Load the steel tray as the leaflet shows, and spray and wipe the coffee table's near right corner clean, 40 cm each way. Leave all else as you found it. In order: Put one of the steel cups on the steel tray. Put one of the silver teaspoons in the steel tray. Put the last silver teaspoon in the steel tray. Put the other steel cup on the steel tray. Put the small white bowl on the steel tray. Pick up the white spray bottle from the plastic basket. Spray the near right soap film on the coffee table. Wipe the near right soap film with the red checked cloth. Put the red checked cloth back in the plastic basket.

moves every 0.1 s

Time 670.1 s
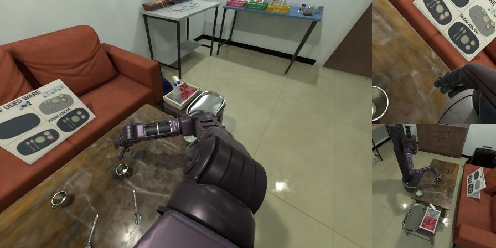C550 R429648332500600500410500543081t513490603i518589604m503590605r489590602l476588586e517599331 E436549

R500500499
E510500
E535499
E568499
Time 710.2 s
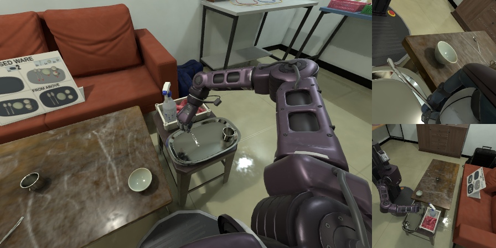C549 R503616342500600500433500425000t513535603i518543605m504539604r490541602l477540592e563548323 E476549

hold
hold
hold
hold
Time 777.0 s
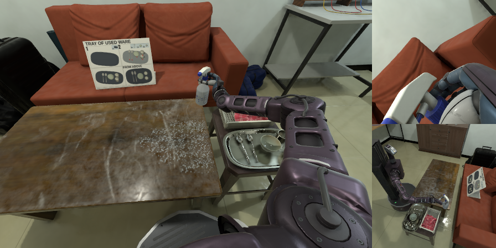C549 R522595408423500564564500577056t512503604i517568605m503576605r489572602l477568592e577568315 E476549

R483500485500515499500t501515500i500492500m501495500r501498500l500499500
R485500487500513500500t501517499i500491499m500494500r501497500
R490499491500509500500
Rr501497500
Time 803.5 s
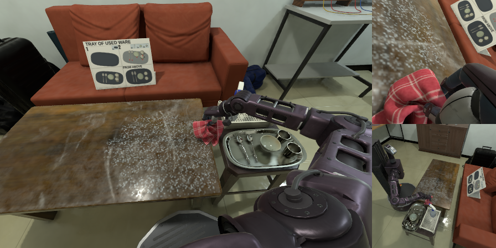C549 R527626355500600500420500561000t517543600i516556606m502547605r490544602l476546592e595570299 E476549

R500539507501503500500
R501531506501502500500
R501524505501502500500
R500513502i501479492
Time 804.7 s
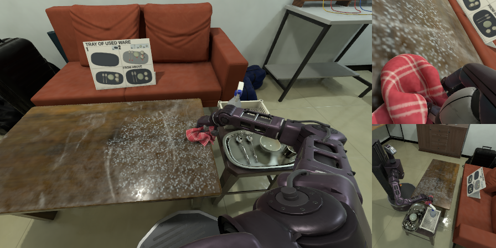C549 R518641358500600501423499564000t518543600i517555606m503545605r490544602l476546592e587582303 E476549

R440503494
R441503494
R441503494
R441504493501499501500
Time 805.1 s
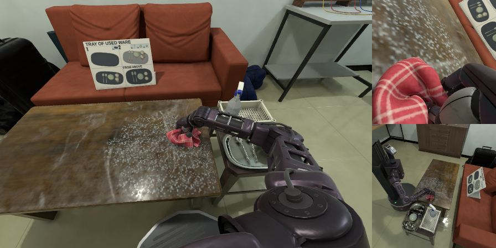C549 R493641356500600501423500564000t518543600i517555606m503545605r490544602l476546592e570592310 E476549

R441503493502499503500
R441503493502500503500t499518489
R441503494502500502500
R441502493503500503500
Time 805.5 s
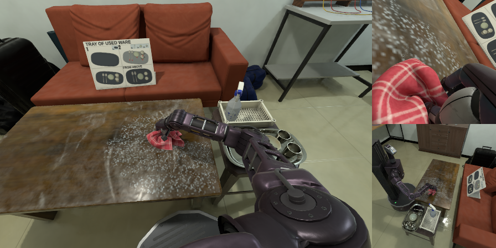C549 R469641353496600503423495563000t518543600i517555606m503545604r490544602l476546592e551599313 E476549

R442502493503500503500
R442501493502499503500
R441501494502499502500
R441500494503500503500
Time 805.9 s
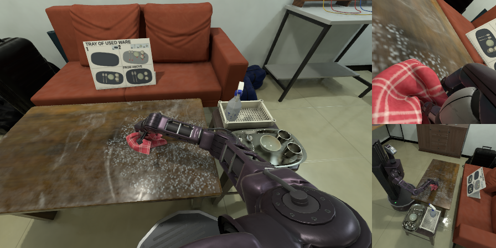C549 R445641351492599506423490562000t518543600i517556606m503545604r490544602l476546592e530601312 E476549

R442499494503500503500
R442500494502499502500
R445499491500497500500
R466499473498492496500
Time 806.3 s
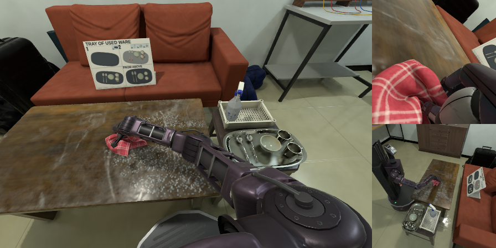C549 R421640348490599508422487561000t518544600i517556606m503545605r490544602l476546592e507598308 E476549

R492501458496488493500
R524503469496490494500
R547504490497494497500
R557503502498498498500
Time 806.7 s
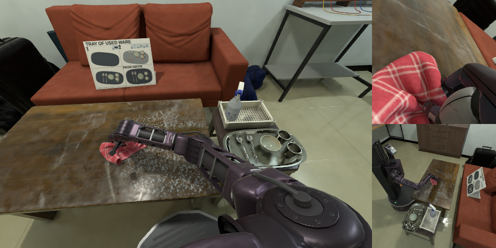C549 R428641337496600503414495550000t518544600i517556606m503545604r490544602l476546592e515601309 E476549

R560504504
R560505504499500498500
R560505504
R560505504499500498500
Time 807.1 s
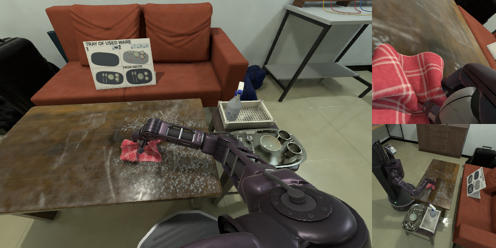C549 R452641338497600502413496550000t518544600i517556606m503545604r490544602l476546592e539604311 E476549

R560505505498500498500
R560505504498500497500
R561505504498500497500
R560505504498500497500
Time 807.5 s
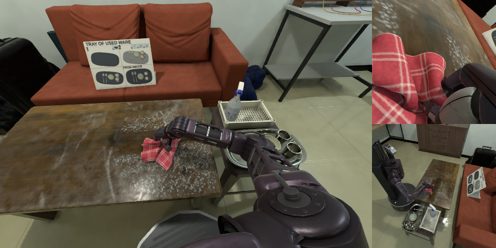C549 R476641340499600501413498549000t518544600i517556606m503545604r490544602l476546592e561600309 E476549

R561505504498500497500
R561504504498500497500
R561504504498500497500
R561504504498500497500
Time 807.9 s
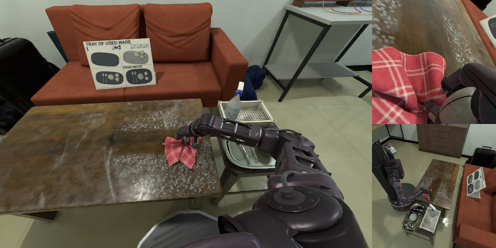C549 R501641342501600500413501549000t518544600i517556606m503545604r490544602l476546592e581590303 E476549

R560504504498499497500
R560503504497498497500
R557503500497497497500
R538502480496492495500
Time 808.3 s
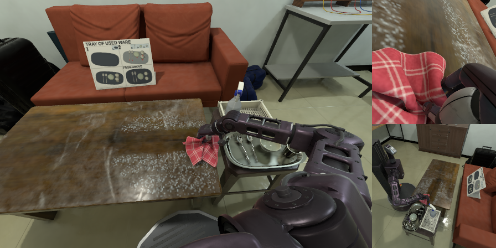C549 R525641343504600497412505546000t518544600i517556606m503545604r490544602l476546592e595577297 E476549

R517501461495488493500
R504502468496491494500
R501502486
hold
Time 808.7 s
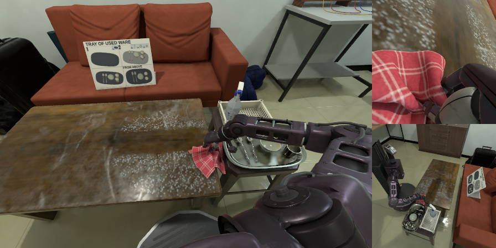C549 R529640332511599494407512536000t518544600i517555606m503544604r490544602l476546592e598571294 E476549

hold
R500502499499500500500
R484503497499499500500
R461504494499498501500
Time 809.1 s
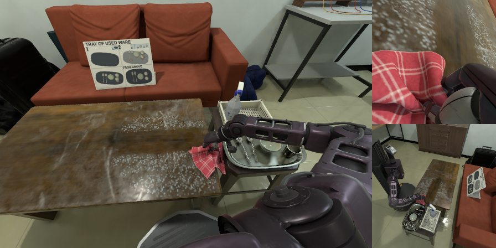C549 R527641332511599493407512535000t518543600i517555606m503544604r490544602l476546592e597573295 E476549

R445505494500498502500
R441505494501499502500
R441506494501499502500
R442506494502499503500
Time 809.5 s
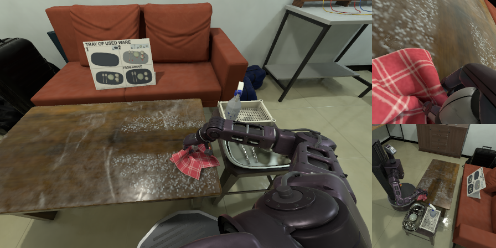C549 R504641330507600494406509533000t519543600i517555606m503543604r490544602l476546592e584588302 E476549

R441506494502500503500
R440506494502500503500
R441505494502500503500
R441505494502500503500
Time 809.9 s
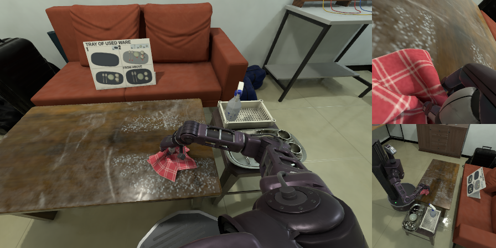C549 R479641327502600498406503533000t518544600i517555606m503543604r490544602l476546592e565600306 E476549

R441504494
R441504494
R441504494
R441504495
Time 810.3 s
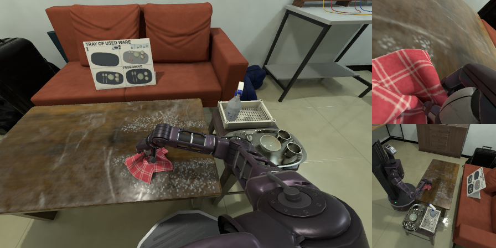C549 R455641325501600498406501533000t518544600i517555606m503543603r490544602l476546592e542606308 E476549

R442504495501499500500
R441504495
R440504494
R442504494500498501500
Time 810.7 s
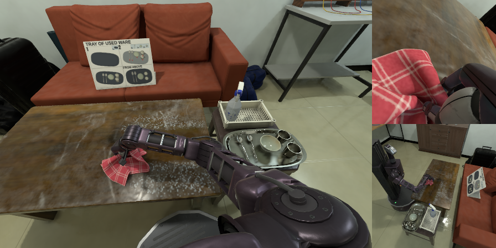C549 R430641322501600499405501532000t518544600i517555606m503543603r490544602l476546592e518605307 E476549

R460503479501493502500
R485503459501487502500
R516503463501487502500
R542504484500492502500
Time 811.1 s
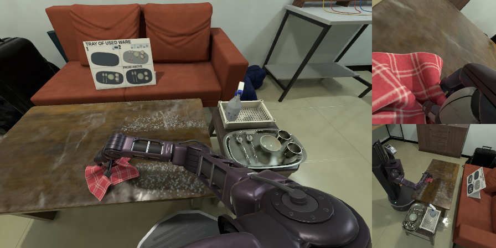C549 R423641310498600500402498518000t519544599i517555606m503543603r490544602l476546592e513606304 E476549

R556504499
R560505503499499499500
R560506504
R560506505
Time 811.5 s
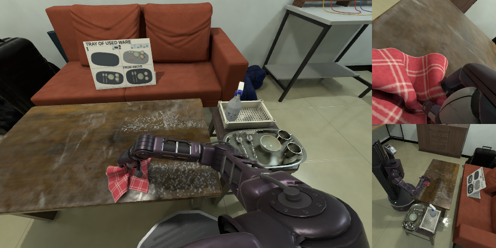C549 R446641311496600500401496515000t519544599i517555606m503543603r490544602l476546592e537609306 E476549

R561506504
R561507504
R561507504499499497500
R560506504498499494500
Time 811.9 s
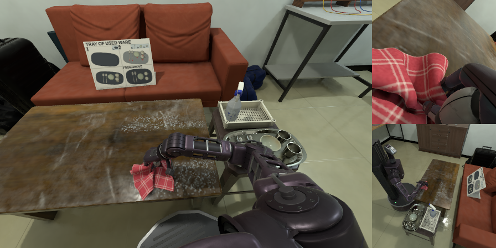C549 R471641313496600500401496514000t519544599i517556606m503543603r490544602l476546592e561605304 E476549

R560505505497500492500
R559504505496500492500
R560503505496500492500
R560502504497500491500
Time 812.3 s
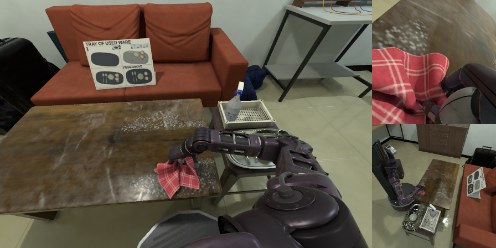C549 R495641315505600496401506514000t519544599i517556606m503543603r490544602l476546592e581593301 E476549

R559501504497500492500
R559499505497500492500
R558498505497499492500
R557497504497498492500
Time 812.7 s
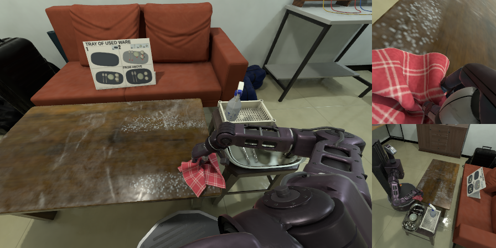C549 R520640316516598492402517513000t519544600i517555606m503543603r490544602l476546592e596576296 E476549

R541496487498493495500
R520496462499486499500
R506497463499488500500
R500499482499494500500
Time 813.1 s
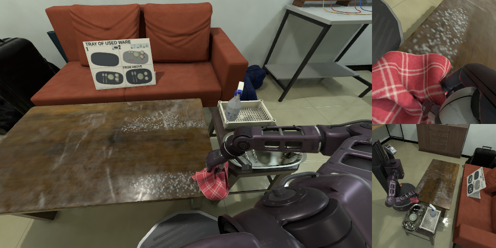C549 R532639306520598493402520498000t519544600i517556606m503543603r490544602l476546592e602565291 E476549

hold
hold
hold
R493500500500499501500
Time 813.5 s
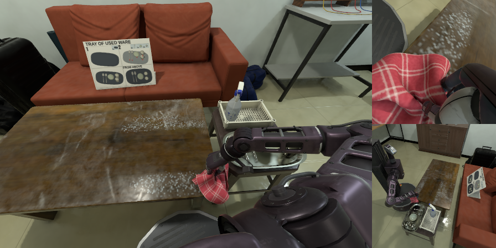C549 R531639305521598493402520497000t519544600i517556606m503543603r490544602l476546592e602565291 E476549

R476502498501497503500
R460503497502495505500
R454504496502494506500
R454504496502495507500
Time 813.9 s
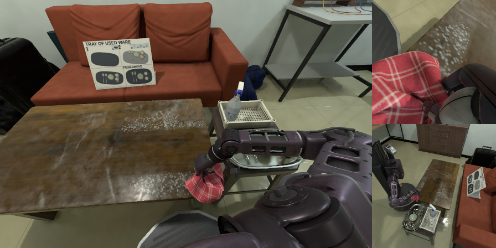C549 R517640304514599496401514491000t519544600i517556606m503542603r490544602l476546592e596578295 E476549

R455504496501497507500
R453504496501497506500
R453504496501498506500
R453504496501500506500
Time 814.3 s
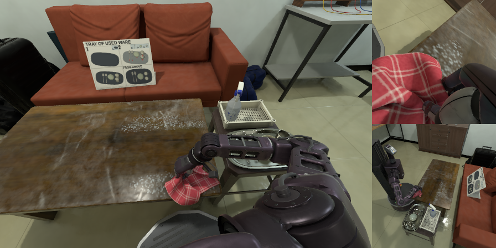C549 R497641302505600497401505487000t519544599i517556606m503542603r490544602l476546592e583592299 E476549

R454504495501500506500
R453503495501500507500
R453503495501501507500
R453502496501503506500
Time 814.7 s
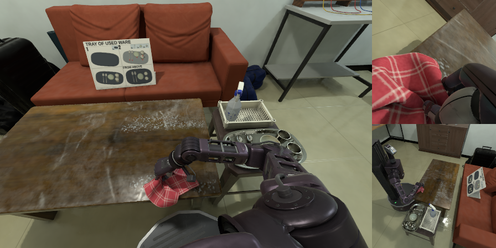C549 R478641300496600498401496487000t519544599i517556606m503542603r490544602l476546592e568604302 E476549

R453502496
R452502496500502502500
R452501496500503501500
R453501496501503500500
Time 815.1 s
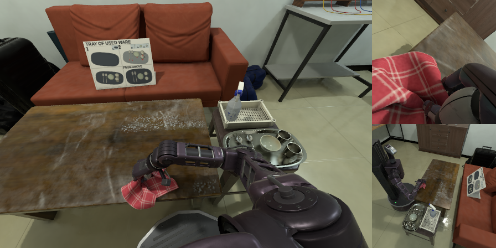C549 R458641299492600499401492491000t519544599i517556606m503542603r490544602l476546592e549611302 E476549

R453502495501503500500
R453501496500503500500
R453501496500503500500
R453501496
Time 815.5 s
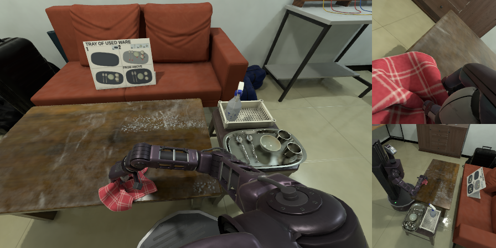C549 R438641297493600499400493495000t519544599i517556606m503542603r490544602l476546592e529613301 E476549

R453501496501503501500
R460501489501501502500
R480500470500494503500
R504501462500490504500
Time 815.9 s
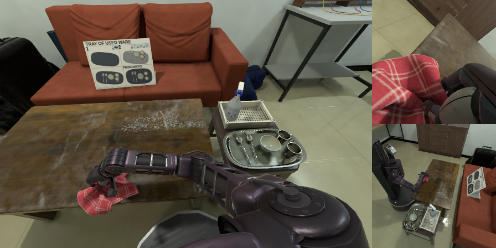C549 R422641291491600499401491493000t519544599i517556606m503542603r490544602l476546592e515612297 E476549

R528503476500490503500
R542504494500491501500
R548505502500491500500
R549507503499491500500
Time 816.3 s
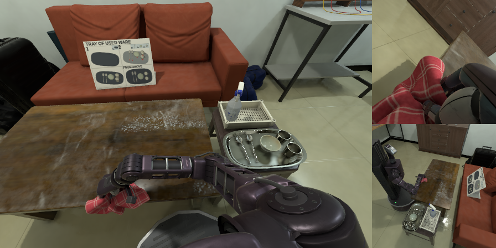C549 R437641285488599498403488480000t519545599i517556606m503542603r490544602l476546592e528615299 E476549

R549508503499491499500
R550508503500491499500
R550509503500491498500
R551509503499491498500
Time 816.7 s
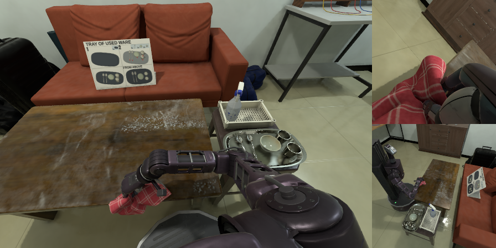C549 R456642287487599497406487467000t520545599i517556606m503542603r490544602l476546592e548611302 E476549

R551510503499491497500
R551510503500491496500
R552509503501491494500
R551509502501492492500
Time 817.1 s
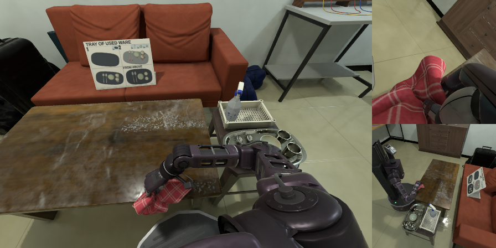C549 R476642288490599496411489456000t520546599i517557606m503542602r490544602l476546592e566603304 E476549

R551508502501493491500
R551507503501495491500
R552506503501498491500
R551505502501500491500
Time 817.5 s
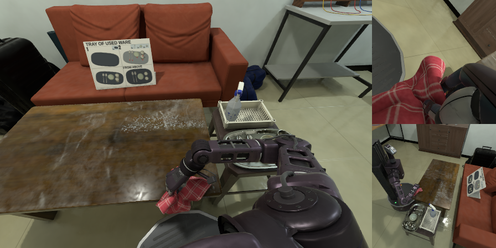C549 R496641289499600497413498450000t520545599i517557606m503542602r490544602l476546592e581592302 E476549

R550504502501503491500
R550503502501507491500
R550501502501511492500
R550500503501514492500
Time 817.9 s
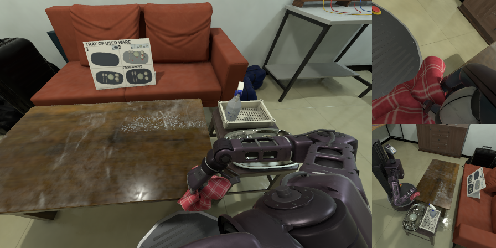C549 R516641291509600498409507459000t520545599i517557606m503542603r490544602l476546592e595578296 E476549

R549499503501516492500
R540498509501516492500
R522498525501517493500
R507499532500515495500
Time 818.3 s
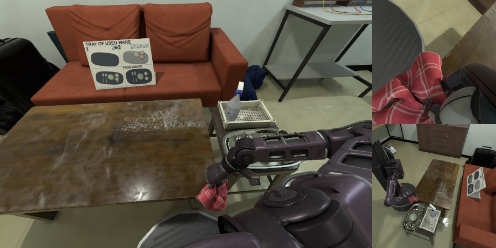C549 R531640296518598496403517482000t520545599i517557606m503542603r490544602l476546592e603563290 E476549

R500500520500509498500
R500500506
hold
hold
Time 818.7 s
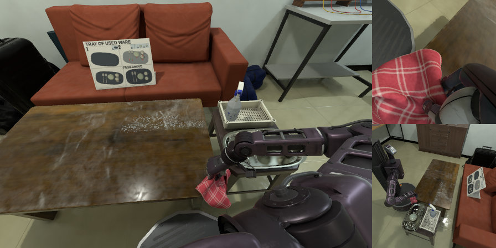C549 R532640301519598495402518489000t519545599i517557606m503542603r490544602l476546592e602564290 E476549

R499500504500501500500
R499501523501507501500
R498503544502514502500
R497504555502518503500
